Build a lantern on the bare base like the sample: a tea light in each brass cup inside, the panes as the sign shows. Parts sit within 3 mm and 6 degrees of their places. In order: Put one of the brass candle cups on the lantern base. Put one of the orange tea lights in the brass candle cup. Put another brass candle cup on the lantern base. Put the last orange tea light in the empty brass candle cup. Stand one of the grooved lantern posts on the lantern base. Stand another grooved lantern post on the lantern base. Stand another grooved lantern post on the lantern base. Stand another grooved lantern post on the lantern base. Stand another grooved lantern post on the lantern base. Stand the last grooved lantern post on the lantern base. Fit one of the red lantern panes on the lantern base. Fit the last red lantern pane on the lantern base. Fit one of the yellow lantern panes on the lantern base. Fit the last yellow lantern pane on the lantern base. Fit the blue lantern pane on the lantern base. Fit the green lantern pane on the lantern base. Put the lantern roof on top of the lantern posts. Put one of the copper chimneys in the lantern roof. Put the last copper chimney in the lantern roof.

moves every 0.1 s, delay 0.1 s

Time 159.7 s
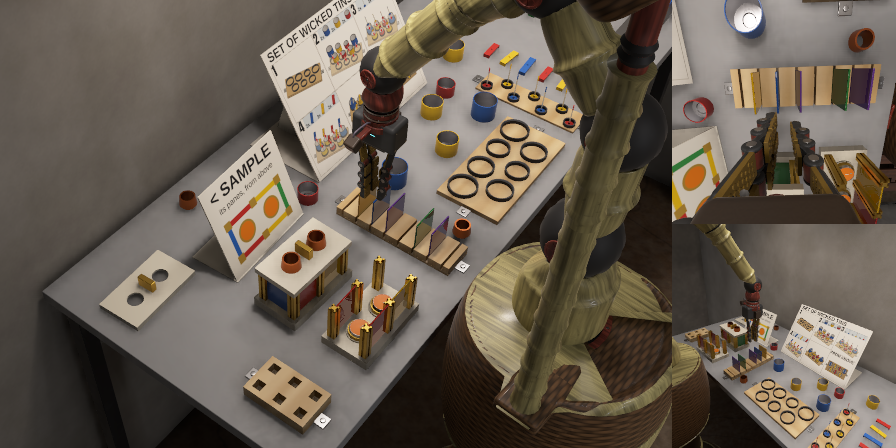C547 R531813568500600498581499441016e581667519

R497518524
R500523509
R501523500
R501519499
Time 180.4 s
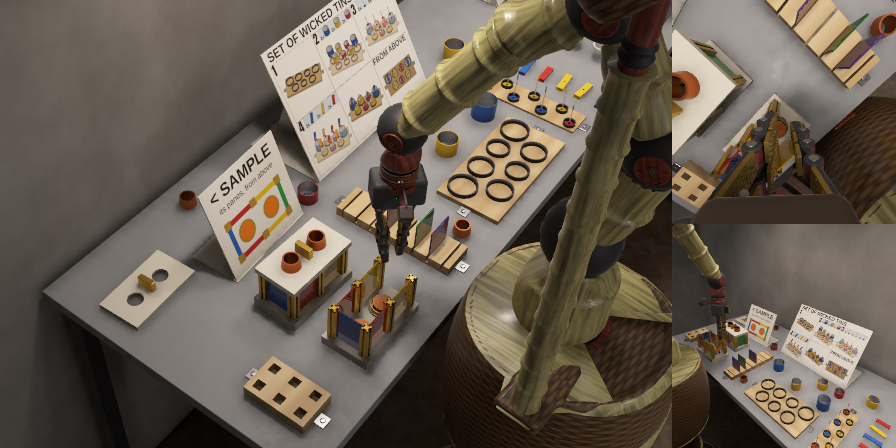C547 R539811528499600500599501512016e597661497

R516501527501521499500
R515502527501520500500
R516502527501520500500
R516502527501521499500
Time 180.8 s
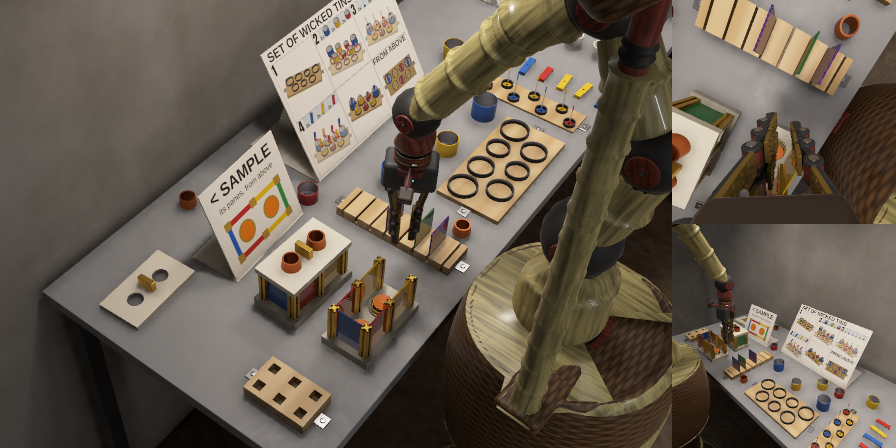C547 R545812539499600500599501483016e597661500

R516502526501521499500
R516503526500520499500
R517505527500519500500
R518509529501516499500
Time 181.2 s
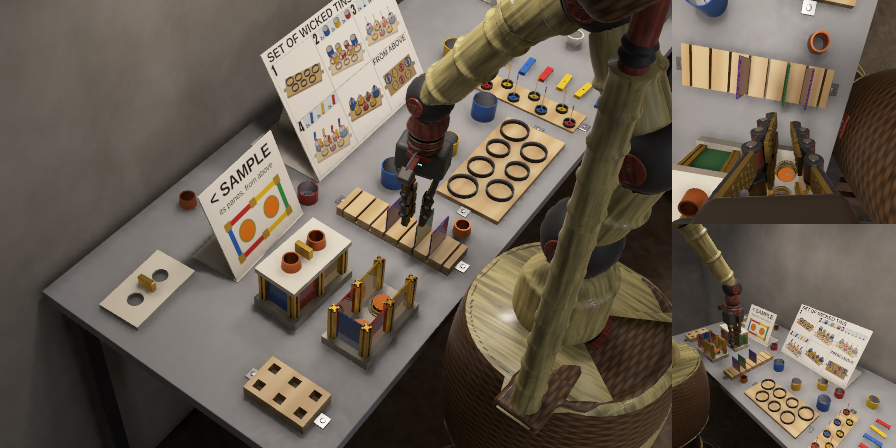C547 R551813550499600499589500455016e596662504

R515514524501511499500
R508521514
R504524504501502500500
R502523500
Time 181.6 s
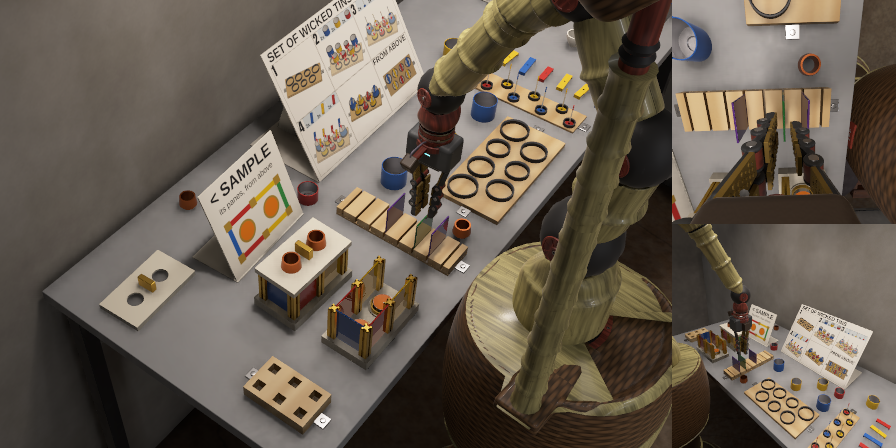C547 R556819559500600499581500441016e592665512

R501517499
R501509499
R501503499
hold
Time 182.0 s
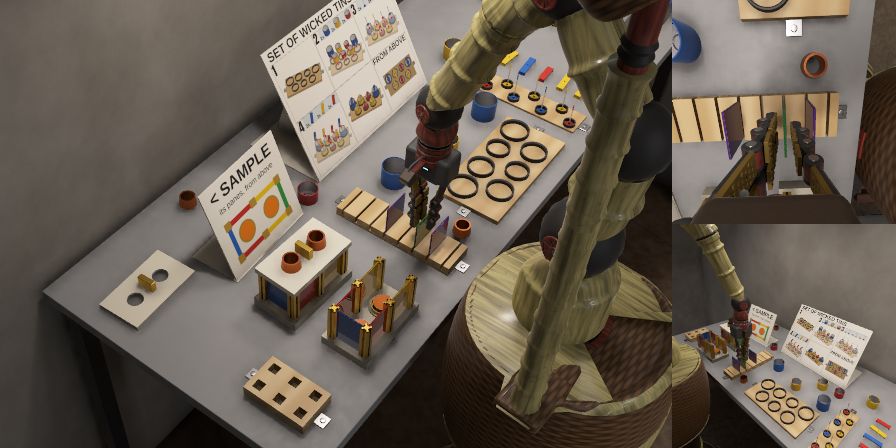C547 R556827560500600500580500441016e588668518

hold
R501499500500500500484
hold
hold
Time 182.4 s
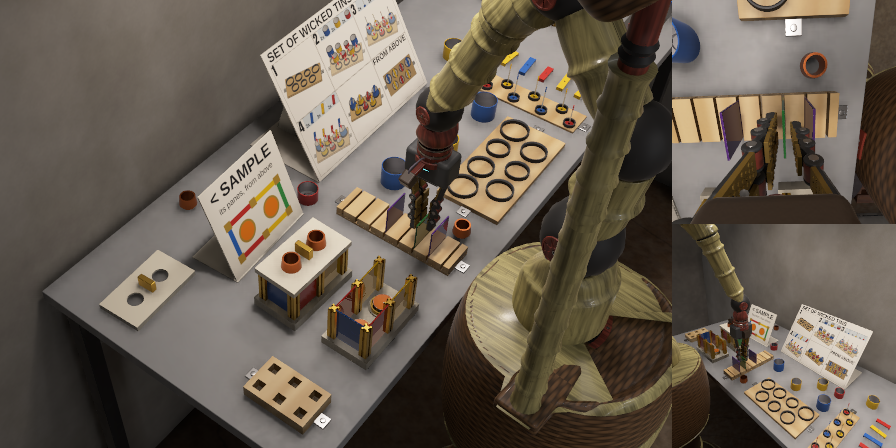C547 R557827560500600500581500441016e588668518

hold
hold
hold
hold
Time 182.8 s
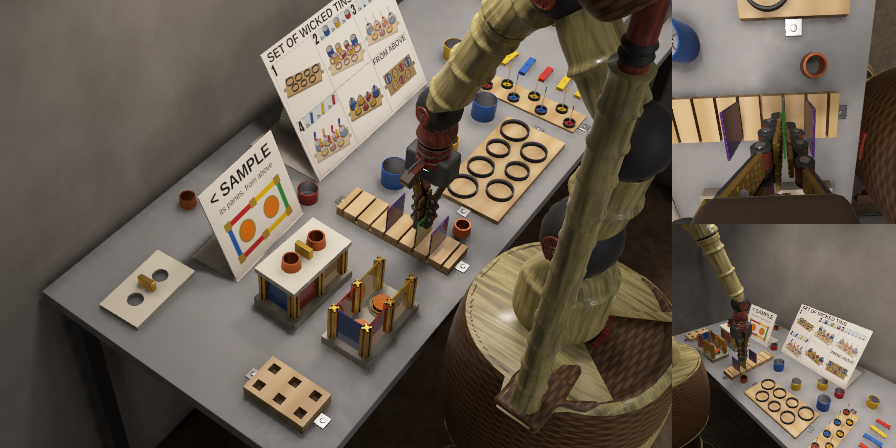C547 R557827560500600500580500441003e588668518

hold
hold
hold
R501498500
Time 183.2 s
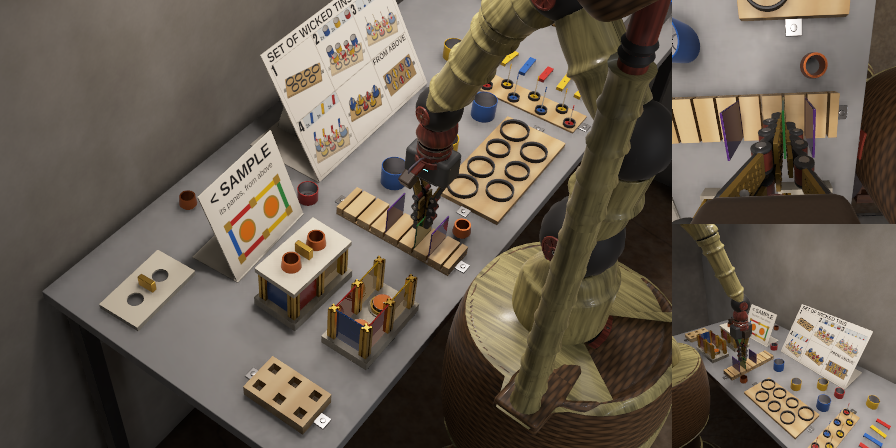C547 R557827560500600500580500441002e588668518

R501494500
R501488500
R501478499
R501470499500499500500
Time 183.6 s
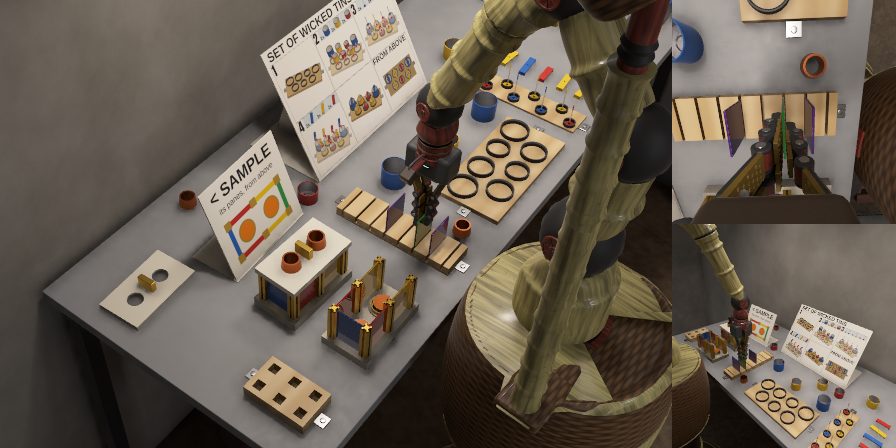C547 R557824560500600500580500441002e589667516

R499461496500497500500
R497460492499493500500
R495469488499487500500
R494482487498483500500
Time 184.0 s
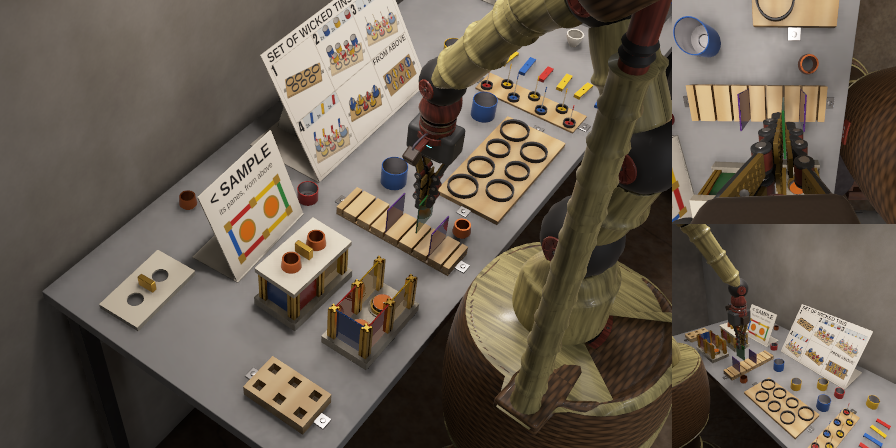C547 R556809557499600500584501446002e597662505

R494490487498480500500
R494492486498480501500
R494493486498480501500
R495492485498480501500
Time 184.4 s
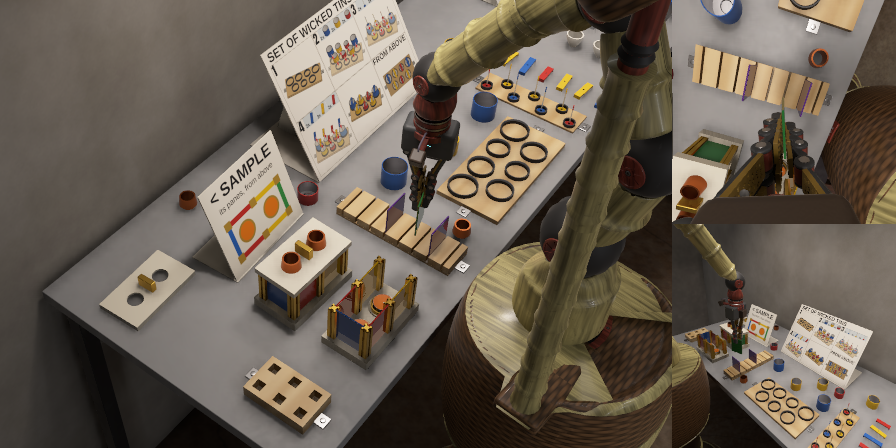C547 R553805552499600498596500472002e600660500

R495492485498480501500
R494493485498480501500
R494494485498480500500
R494493486498480500500
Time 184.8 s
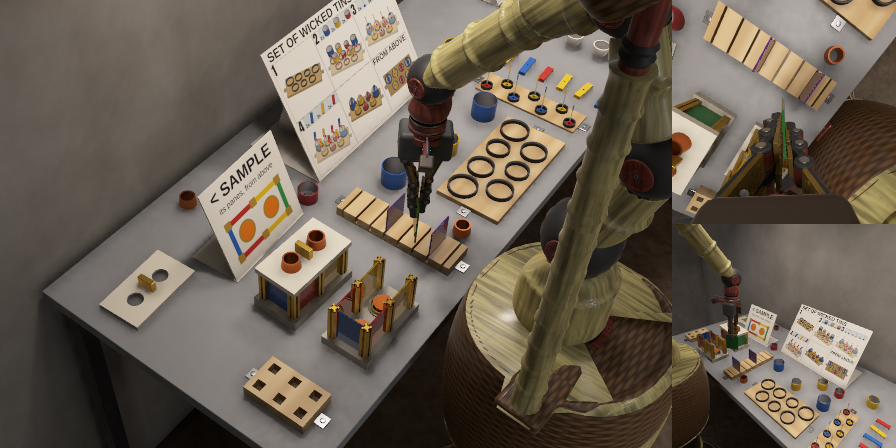C547 R550803545500600496600500501002e602659497

R494493486499481500500
R494493485498481500500
R495494485498480500500
R494494486498480500500
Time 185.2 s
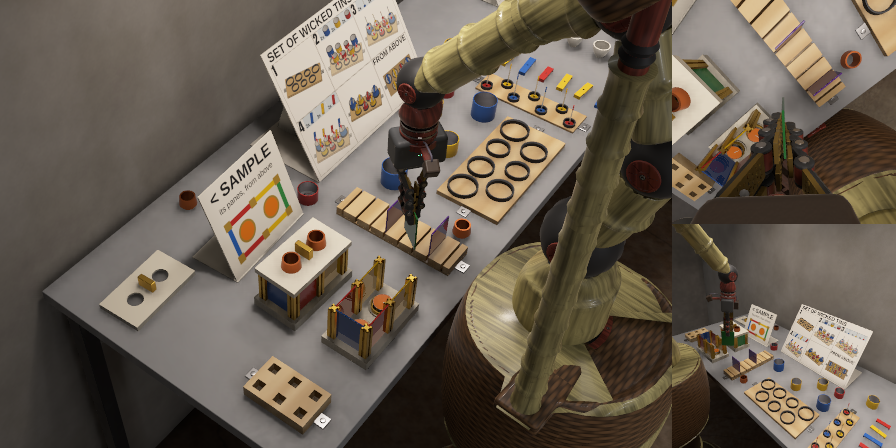C547 R547801539502600495596500529002e603659495

R494495486498480500500
R494495485498480500500
R495495485498481500500
R495495485498481500500
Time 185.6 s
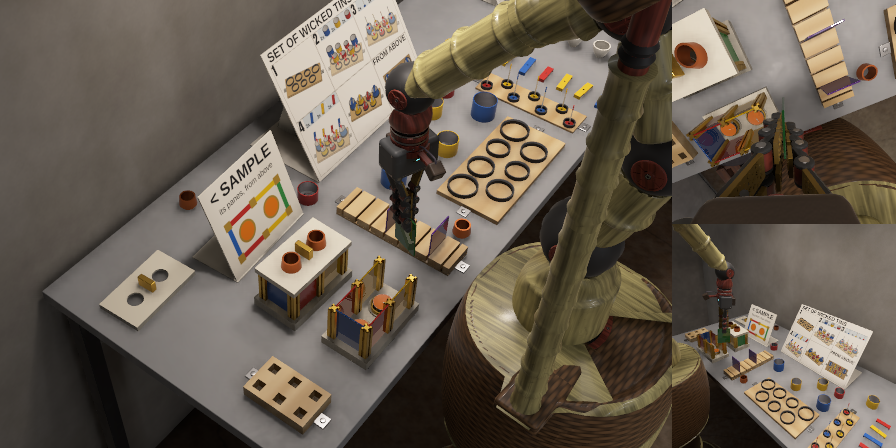C547 R543799533504600494583500555002e603659495

R495496486498481500500
R494497486499482500500
R494500486499485500500
R495502486499488500500
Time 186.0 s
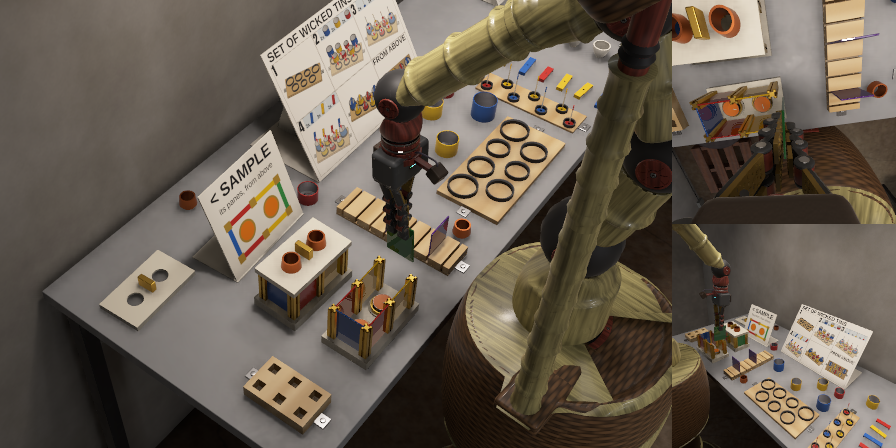C547 R540798527507600494566500575002e603658494

R497505490499493500500
R500507496
R501506500
R502503500
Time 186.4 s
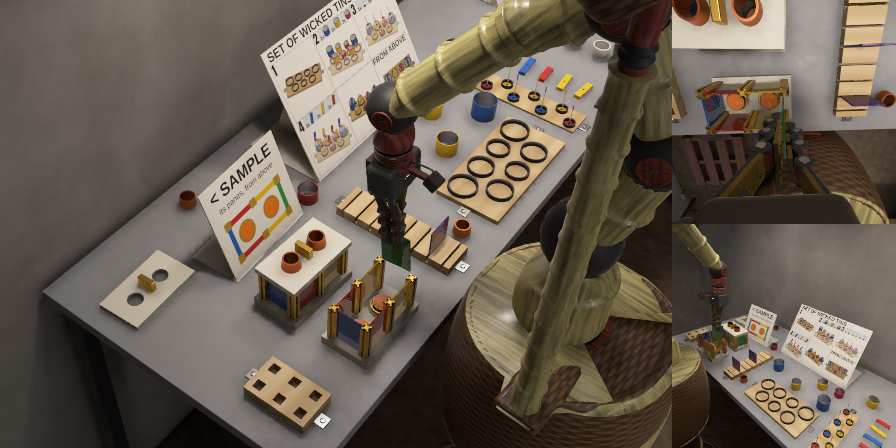C547 R539801524508600494559501581002e600659495

hold
hold
hold
hold
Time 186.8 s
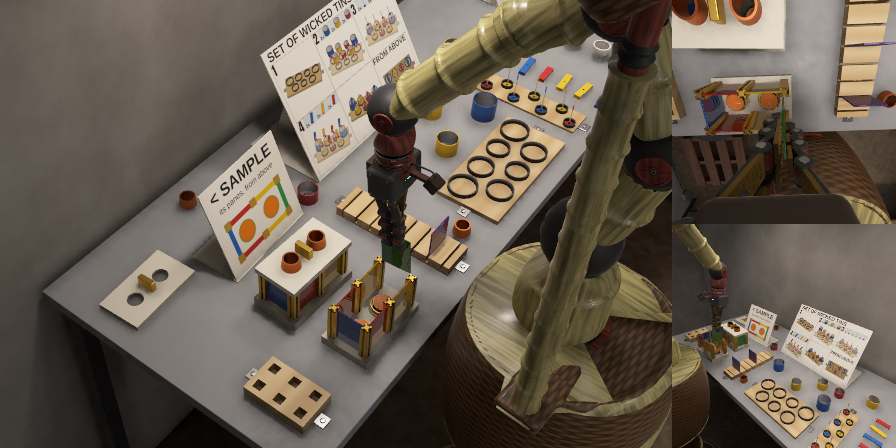C547 R539802523507600494559501581002e600659495

hold
R502499501
R503501502
R503502502
R502503501
R501502500
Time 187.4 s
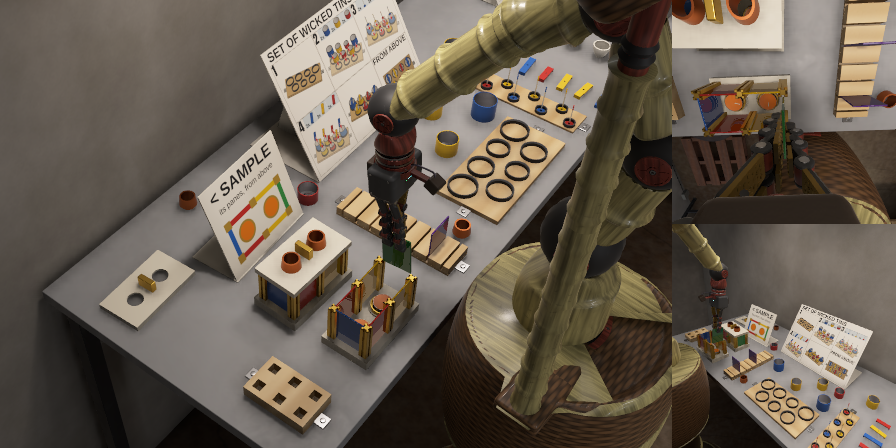C547 R539803524507600493559501581002e599659495

R501502500
R500501500
R500502501
R500503501
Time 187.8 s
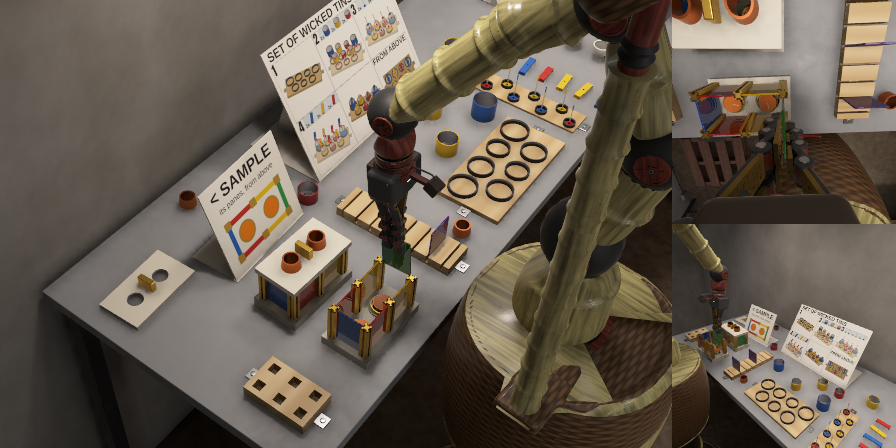C547 R539804524507600494559501581002e598660496

R501503501
hold
hold
hold
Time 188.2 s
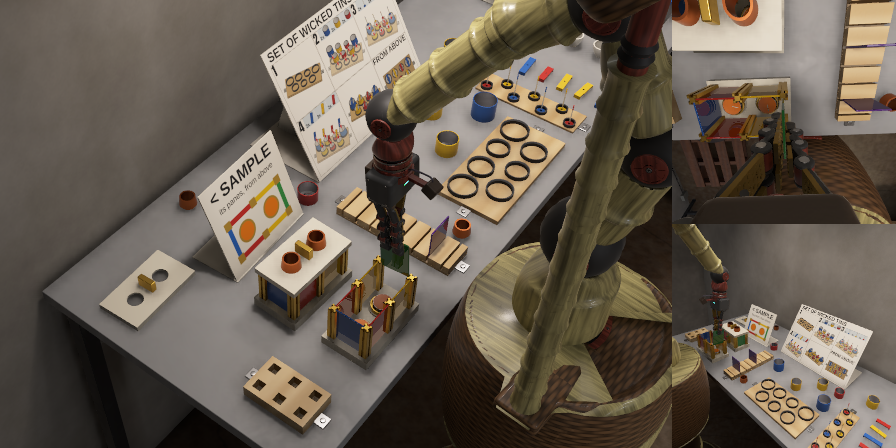C547 R539806524507600494559501581002e596660497

R502500499501500501500
R503501498502500502500
R504502497503500504500
R505505497504501505500
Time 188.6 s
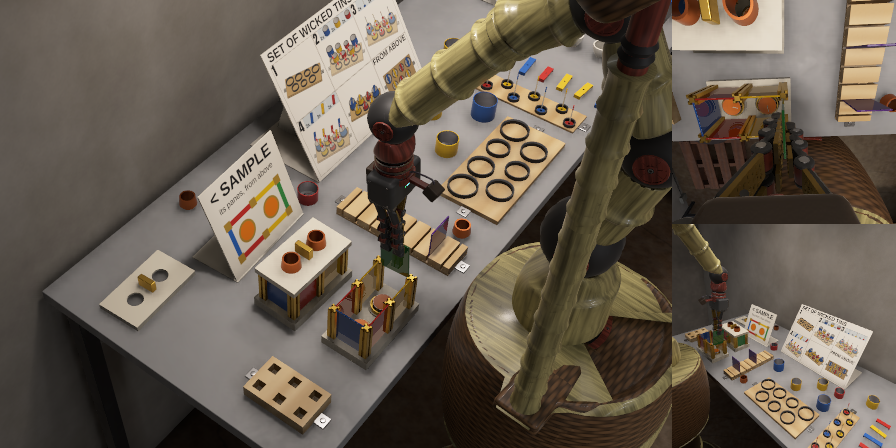C547 R539806524506600495559500581002e597660496

R505516498504500504500
R503526499503500503500
R502529499
R501526500
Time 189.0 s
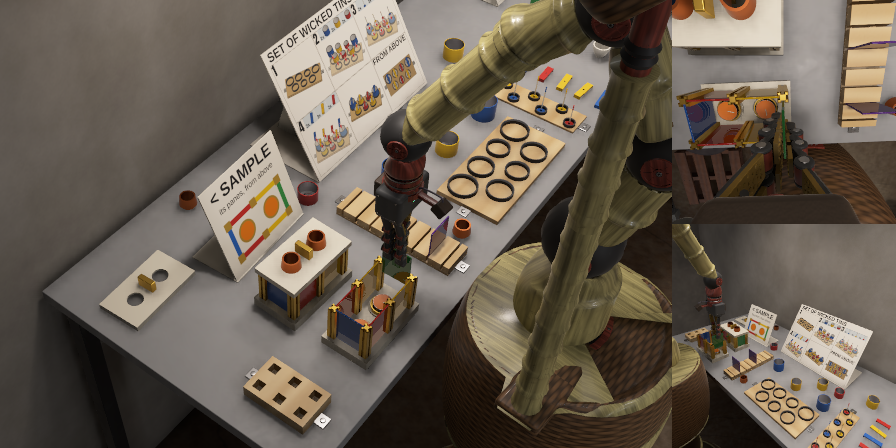C547 R540813523501600500560499580002e597661496

R502520500
R502515500
R502509500e493506503
R502505500e496504501
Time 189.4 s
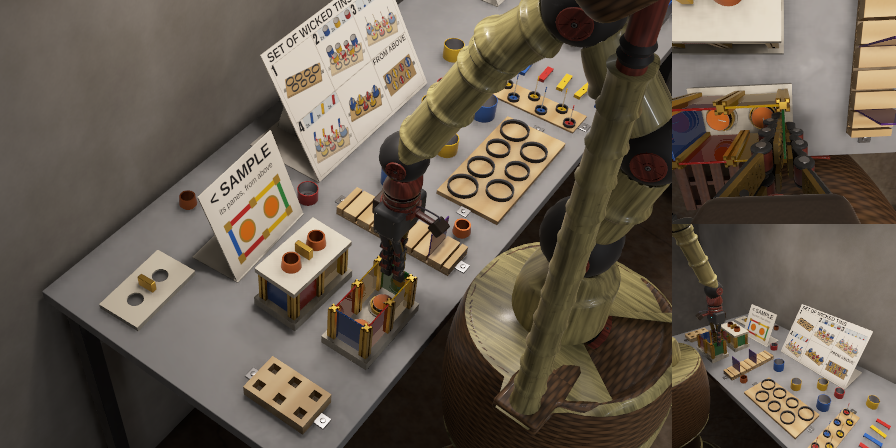C547 R540823523501600500560499580002e589664500

hold
hold
hold
R501499500500500500500
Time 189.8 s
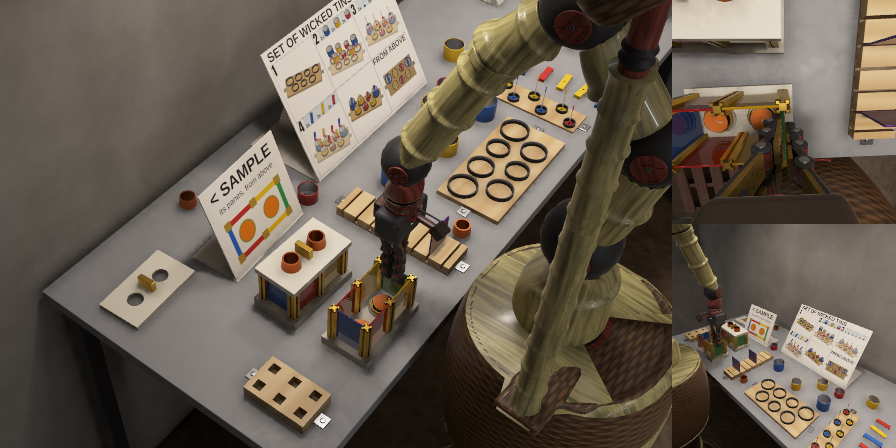C547 R540824523500600501560499580002e589665500

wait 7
R501498500500500500510
hold
R501499500
hold
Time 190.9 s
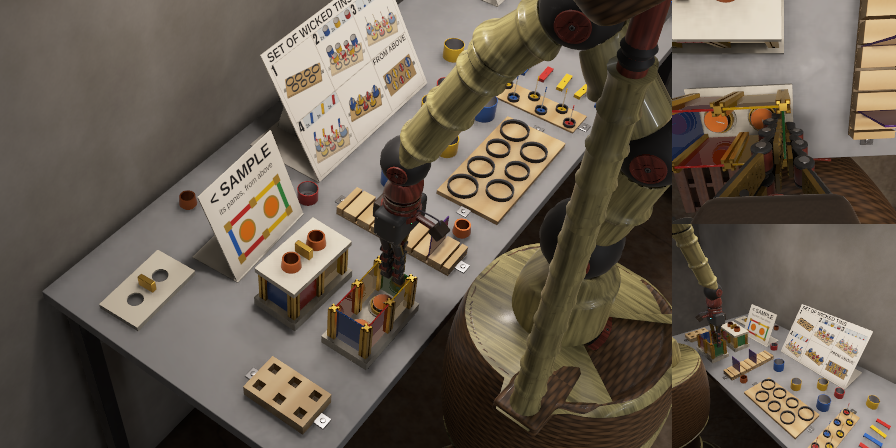C547 R540824523500600501560499580002e589665500

hold
hold
hold
R502495500
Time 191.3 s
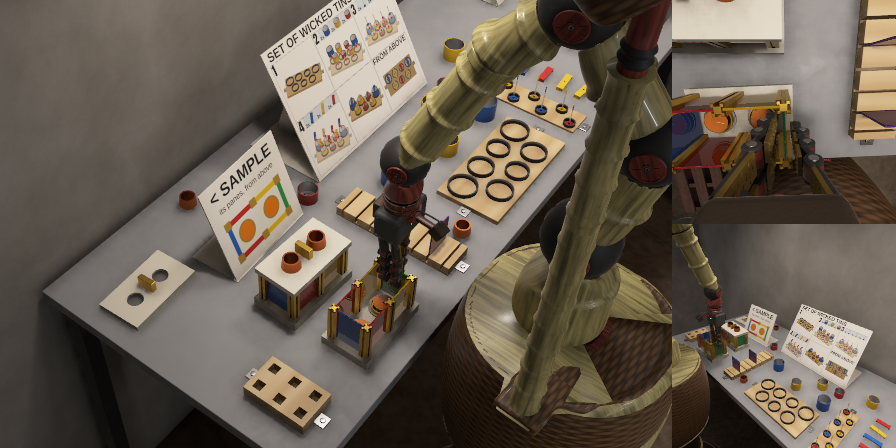C547 R540824523500600501560499580016e589665500

R502489501
R499477501
R494465500
R480462500
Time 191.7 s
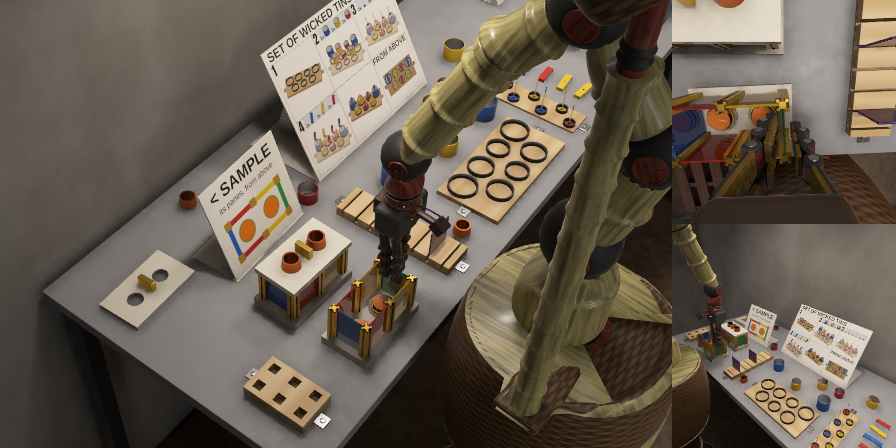C547 R540820523500600501560499580016e593664498

R463468501
R449476502
R443482502499499500500
R443486502
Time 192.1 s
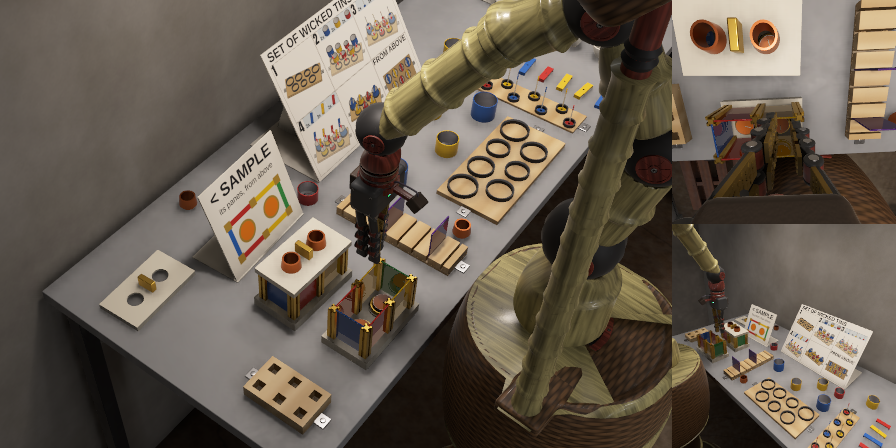C547 R526806523500600501560499580016e592661497

R445489501
R445492501500499501500
R444496501
R443500502
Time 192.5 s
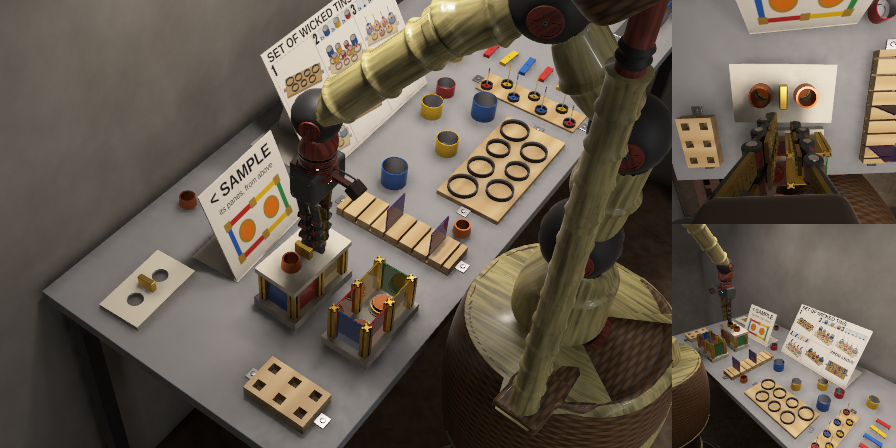C547 R502802524501600500559499581016e577664501

R443502502
R443505501500499501500
R444507501
R445510501
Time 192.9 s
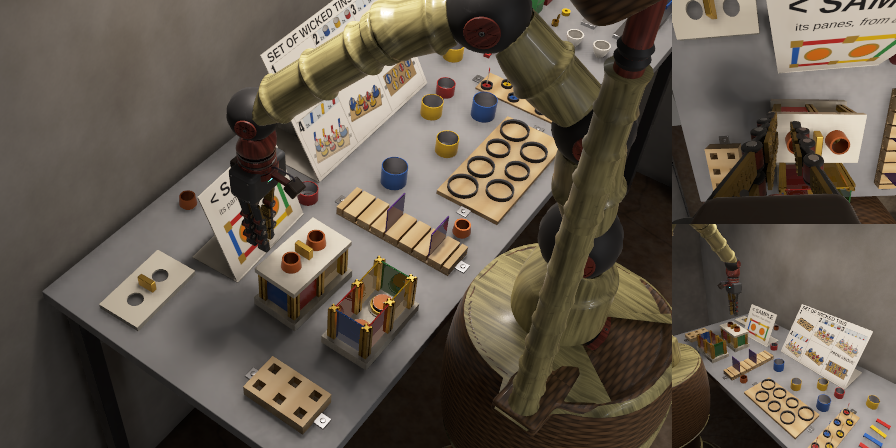C547 R478803525501600500558499582016e558671504

R446513502500499502500
R446516502
R447519501
R448521501
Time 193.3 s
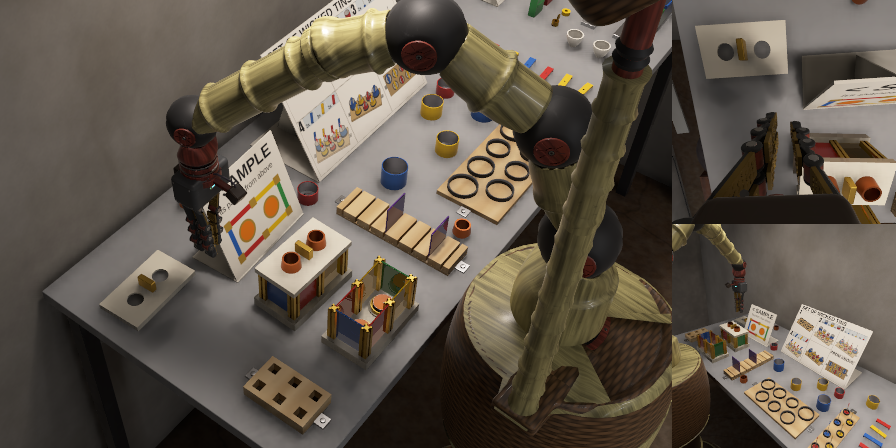C547 R454809526501600500557499582016e540683506

R451524501500499502500
R457524502
R465522501
R476517501
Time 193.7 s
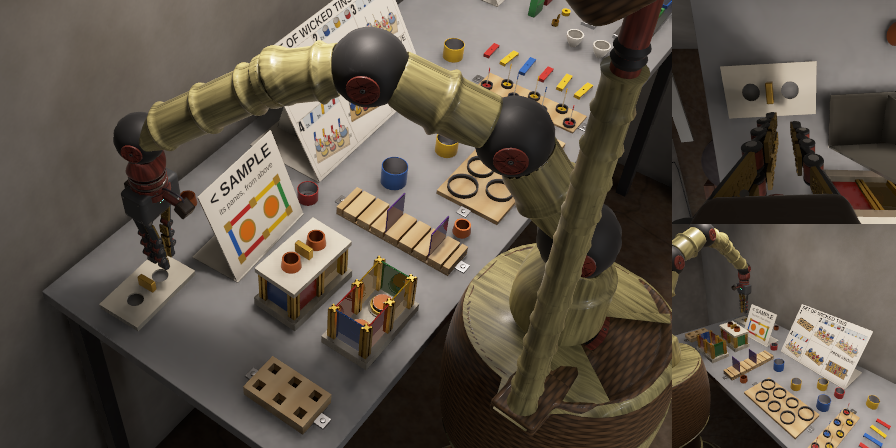C547 R433819526501600500556499583016e523699508

R486513500
R494507500
R499503500500500501500
R500500501
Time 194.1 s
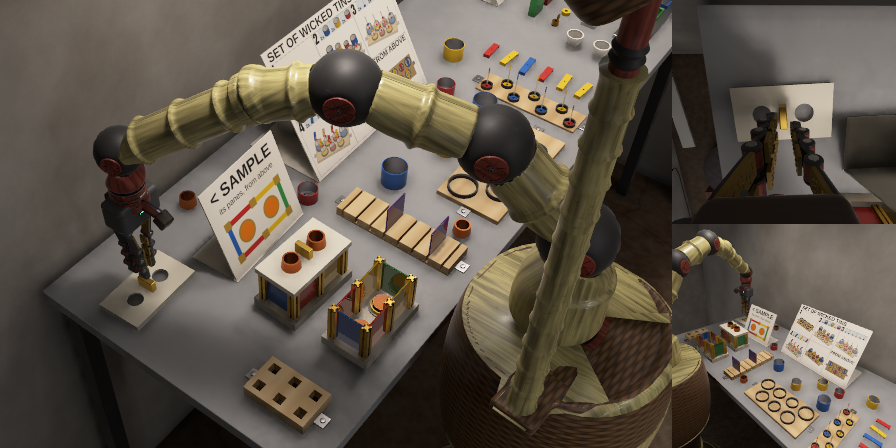C547 R425825527500600500556500583016e517707509

hold
hold
hold
hold
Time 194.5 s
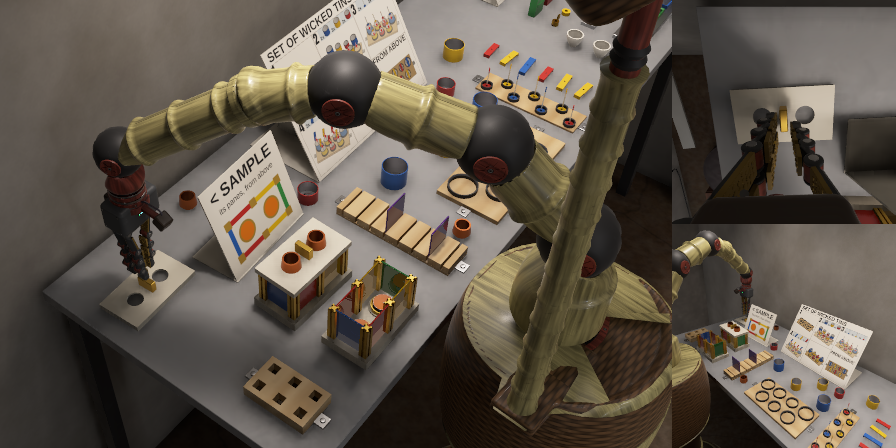C547 R425826527500600500556500583016e517708509

hold
hold
R502498500
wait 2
R502498500500500500514
R502502500
R502508499500499500500
R501516499
R501520500
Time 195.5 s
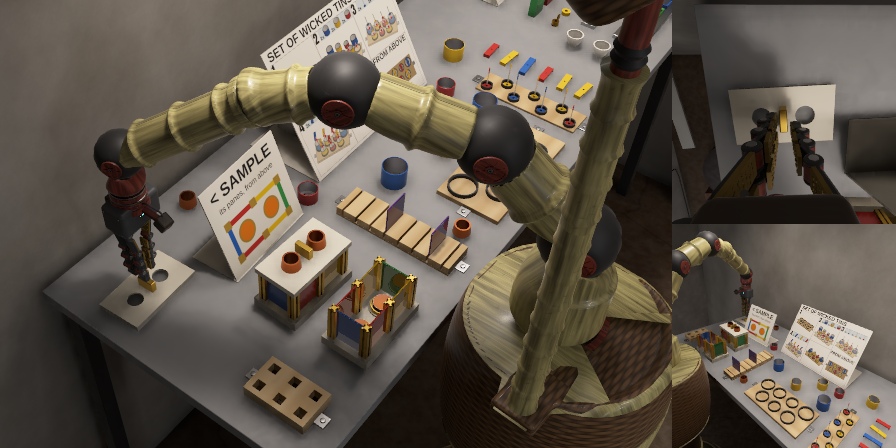C547 R425828527500600500556500583017e516709509

R502520500
R502515500
R502508500
R502504500
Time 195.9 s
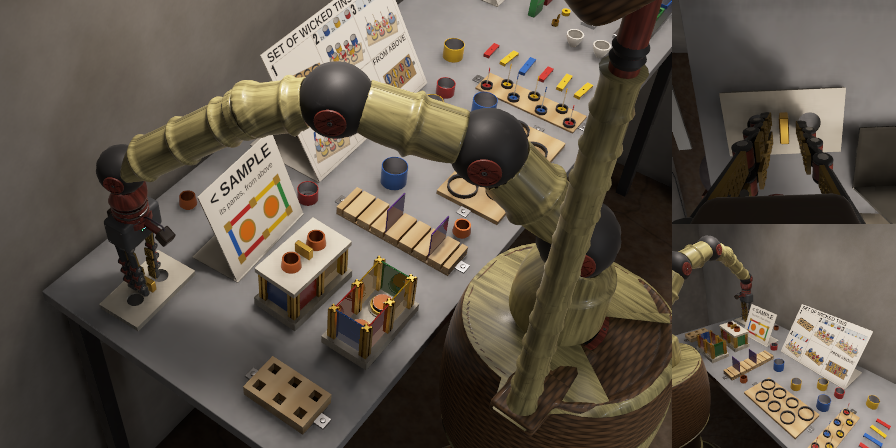C547 R425836527500600500555500583030e514713509

hold
hold
R501498500
hold
R502498500500500501470
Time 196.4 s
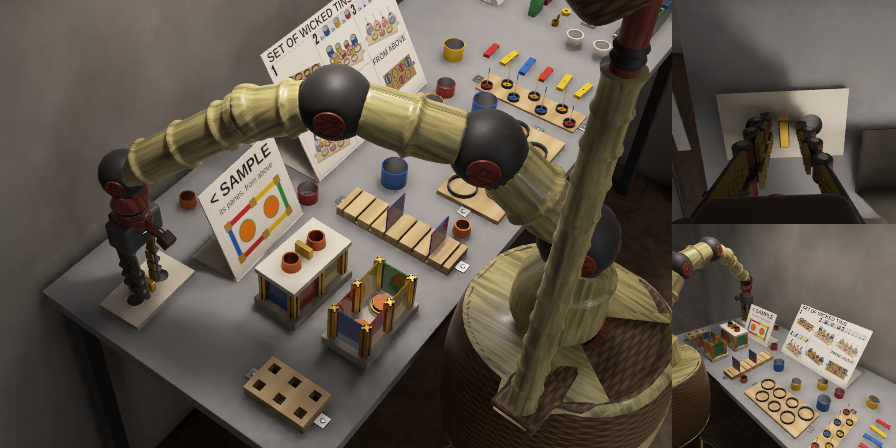C547 R425838527500600500555500583030e514714509

hold
hold
hold
hold
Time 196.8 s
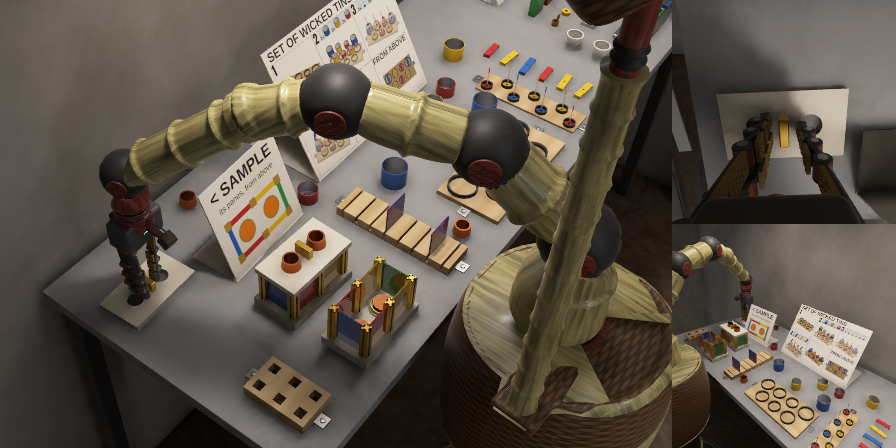C547 R425838527499600500555500583028e514714509

hold
hold
hold
hold
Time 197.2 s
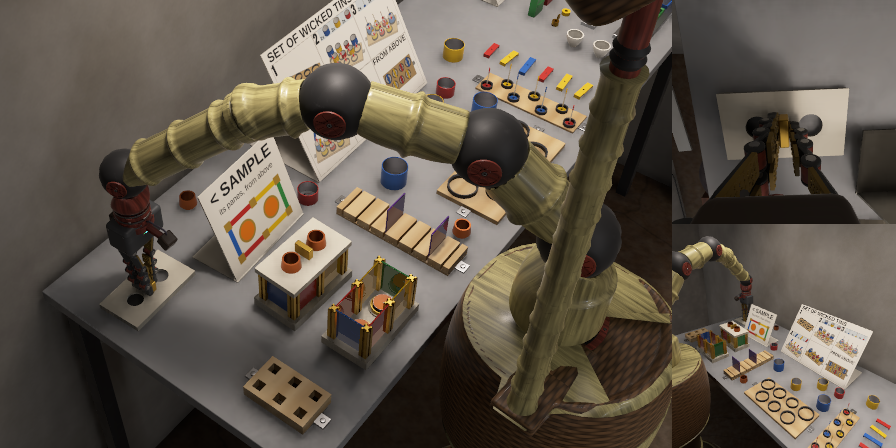C547 R425838527500600500555500583012e514714509

hold
hold
R501494500
R501487500
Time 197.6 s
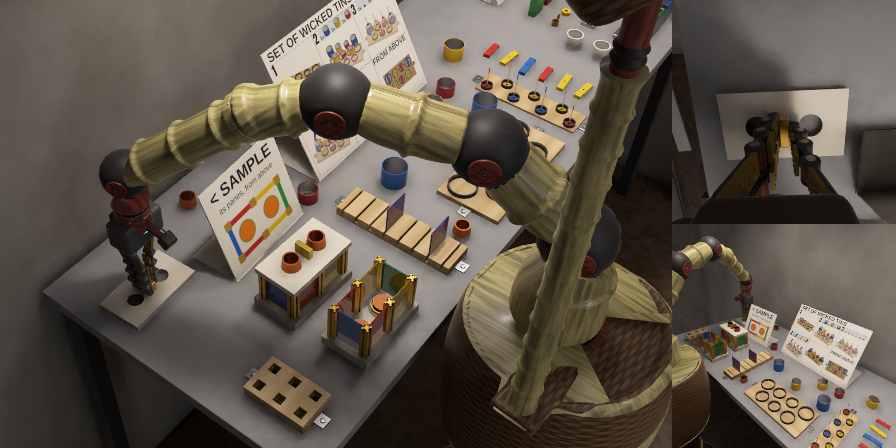C547 R425838527500600500555500583011e514714509

R501476500
R502465500
R505453497
R510446493
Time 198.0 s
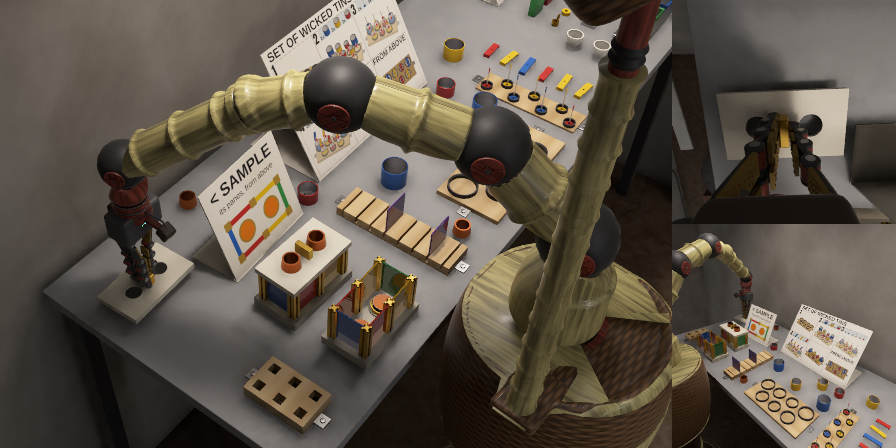C547 R425830527499600500555500583011e516709509

R521449486
R533456480
R542464478
R546467478500501499500
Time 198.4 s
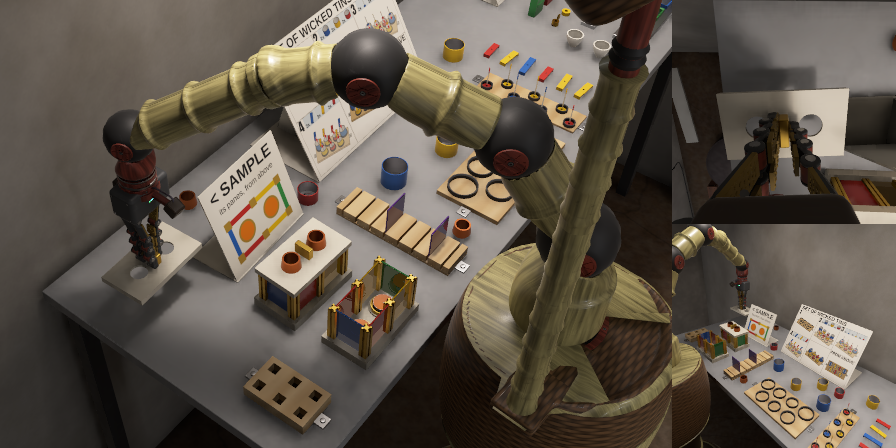C547 R433811521499600500555500583011e527694505

R550473479
R551476480
R554480483499501499500
R556483484
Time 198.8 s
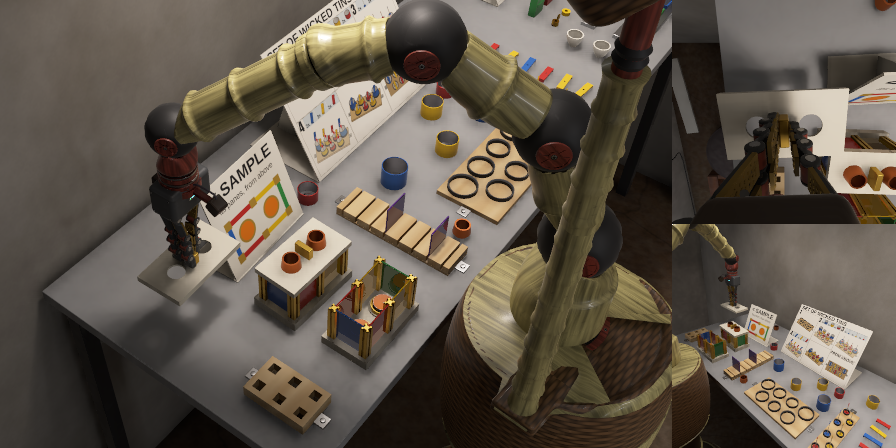C547 R452800512499600501556500583011e544679500

R558488487500501499500
R558491489
R559495492500501498500
R559498494
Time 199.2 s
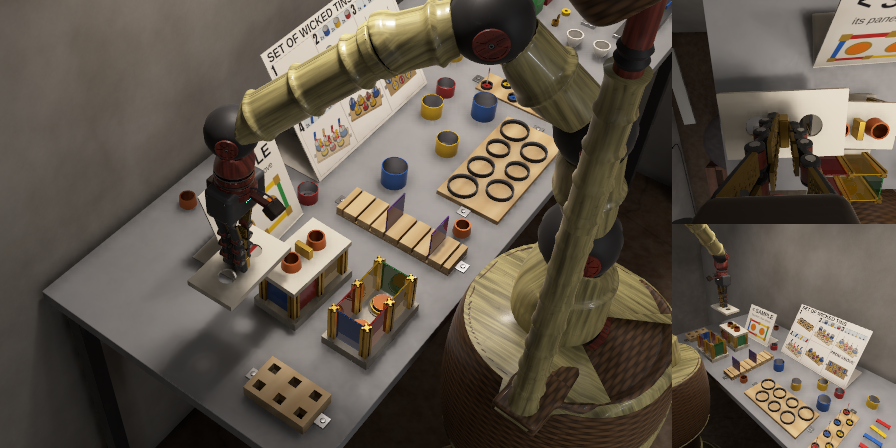C547 R475795506498600501557500582011e563668496

R560502497500501499500
R560505500
R560509502500501499500
R557512505
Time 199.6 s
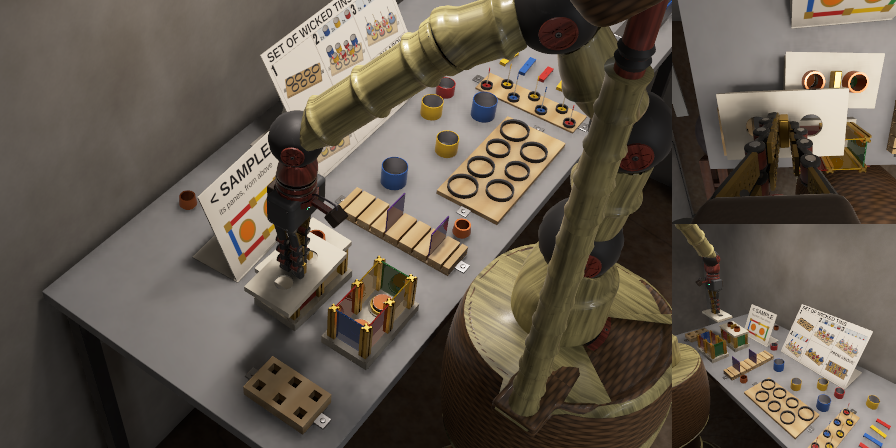C547 R499796504498600501558500581011e582662494

R553515507500501499500
R549517508
R540517508500501499500
R531516507
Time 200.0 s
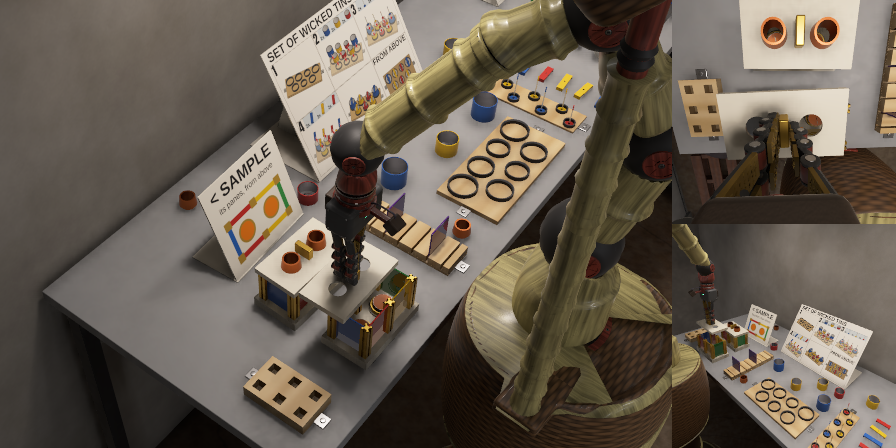C547 R521803506499600500559500581011e595661493

R519512505
R510508503
R504503502
R502500501
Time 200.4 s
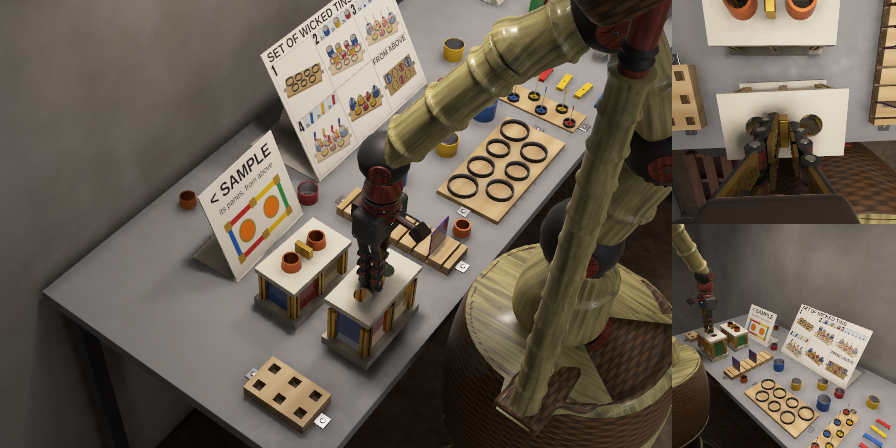C547 R530810509500600500560500580011e597662493

R502499500
hold
hold
hold
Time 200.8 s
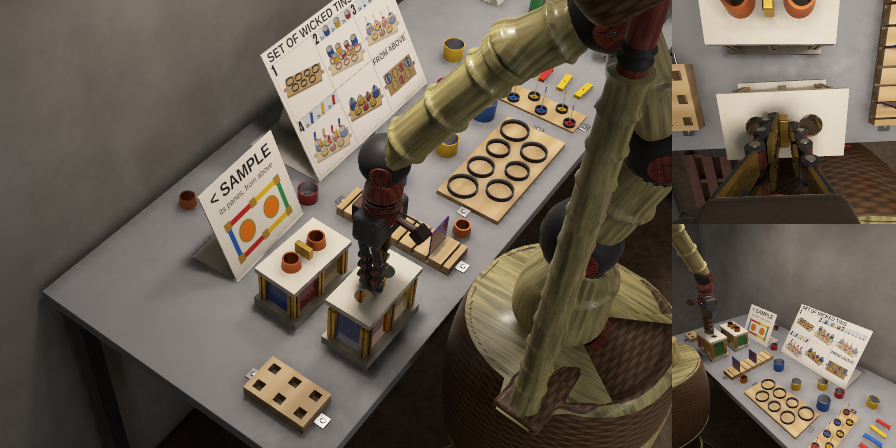C547 R530810509500600501560500580011e596662493

R501498500
R501500499
R501502499
R501504499
R501504500
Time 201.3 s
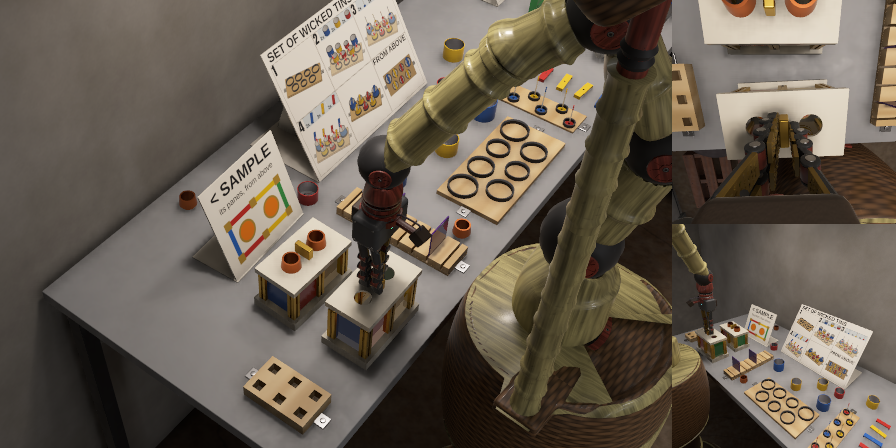C547 R530811508500600501560500580011e596662494

R501504500
R502503501
R502503500
R502503500
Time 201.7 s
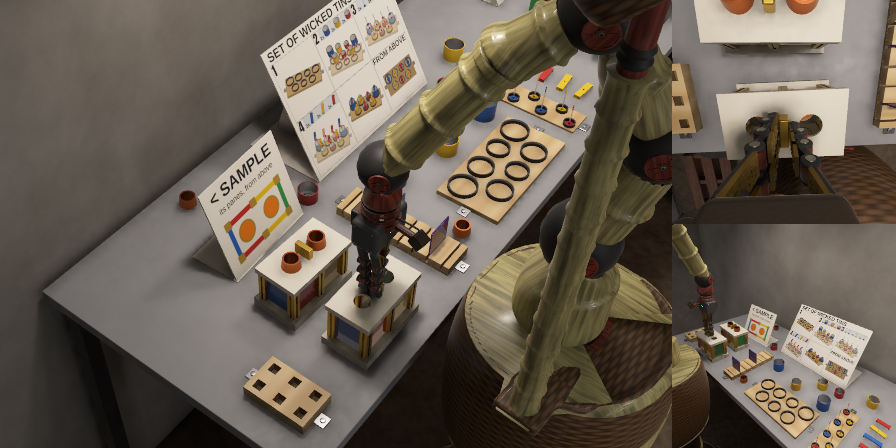C547 R530814509500600501560500580011e593663494

R501502500
R501501500
hold
hold
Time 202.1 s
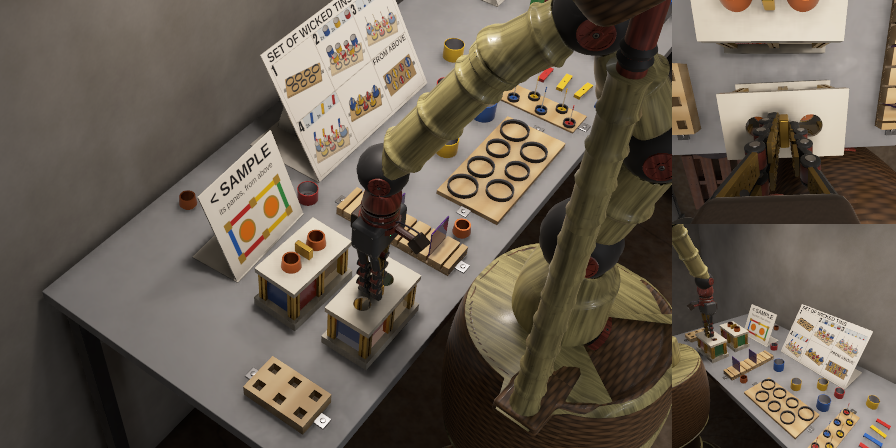C547 R530815508500600500560500580011e592663494

R502499500500500500540
R501499500500500500540
R501499500500500500540
R501499500500500500540
R502499500500500500540
